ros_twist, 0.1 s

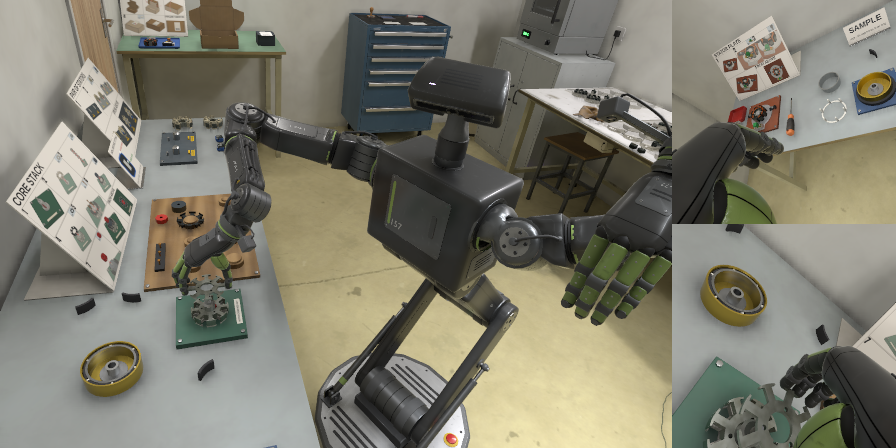R 500 -218 88, 0 0 -100, 90 -44 0, 76, tips 15 1 125, 21 92 126, 4 92 125, -13 88 122, -27 89 109. L 282 405 438, 0 0 -100, -100 0 0, 96, tips 15 12 123, 21 -106 124, 4 -106 125, -13 -107 122, -28 -104 102. Base. Camera 804 495 774, -57 -60 -56, -76 65 7

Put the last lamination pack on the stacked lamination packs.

right_twist: {linear: {x: -0.002, y: 0.019, z: -0.080}, angular: {x: 0.00, y: 0.00, z: 0.00}}
right_gripper: {position: 0.061}
right_thumb: {thumb_x: 0.000, thumb_y: 0.000, thumb_z: 0.000}
right_index: {index_x: 0.000, index_y: 0.000, index_z: 0.000}
right_middle: {middle_x: 0.000, middle_y: 0.000, middle_z: 0.000}
right_ring: {ring_x: 0.000, ring_y: 0.000, ring_z: 0.000}
right_little: {little_x: 0.000, little_y: 0.000, little_z: 0.000}
left_twist: {linear: {x: 0.000, y: 0.000, z: 0.000}, angular: {x: 0.00, y: 0.00, z: 0.00}}
left_gripper: {position: 0.096}
left_thumb: {thumb_x: 0.000, thumb_y: 0.000, thumb_z: 0.000}
left_index: {index_x: 0.000, index_y: 0.000, index_z: 0.000}
left_middle: {middle_x: 0.000, middle_y: 0.000, middle_z: 0.000}
left_ring: {ring_x: 0.000, ring_y: 0.000, ring_z: 0.000}
left_little: {little_x: 0.000, little_y: 0.000, little_z: 0.000}
cmd_vel: {linear: {x: 0.000, y: 0.000}, angular: {z: 0.00}}
